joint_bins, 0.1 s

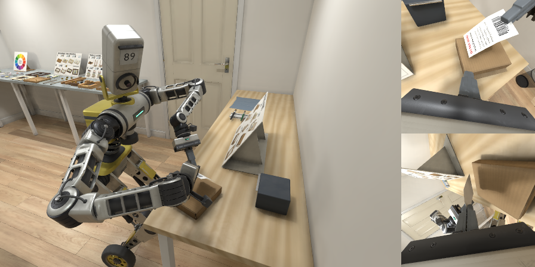R joints 44 71 -32 93 -45 81 33, 431 -272 134, 7 88 -46, -24 -43 -87, 0. L joints 103 11 -103 114 -126 51 70, 396 -134 75, 44 -56 -71, -79 -62 0, 0. Torso joints 258. Base. Camera 553 -823 606, -16 87 -48, 98 18 0

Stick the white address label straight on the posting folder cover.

126 128 128 128 129 128 125 0 128 128 128 128 128 128 128 1 128 128 128 128
